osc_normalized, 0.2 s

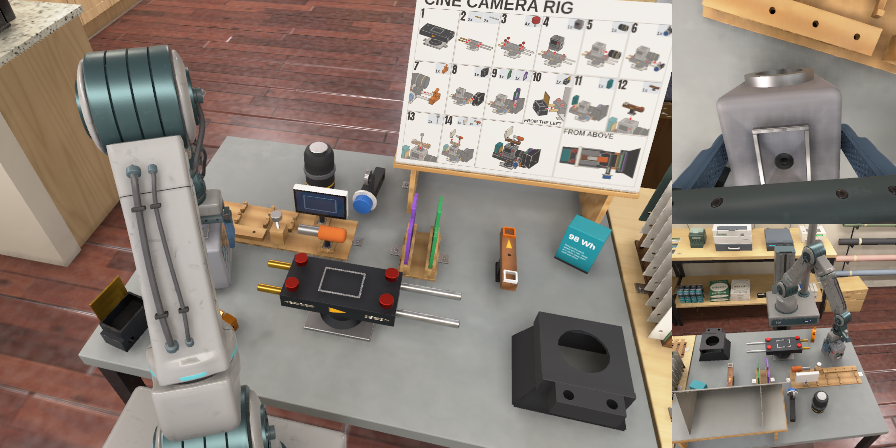R 461 230 90, 0 0 -100, 35 -94 0, 104. Base. Camera -112 -196 795, 68 18 -71, 23 -97 -2

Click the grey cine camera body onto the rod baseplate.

[0.000, 0.006, 0.000, 0.000, 0.000, 0.000, -0.16, 0.000, 0.000, 0.000]
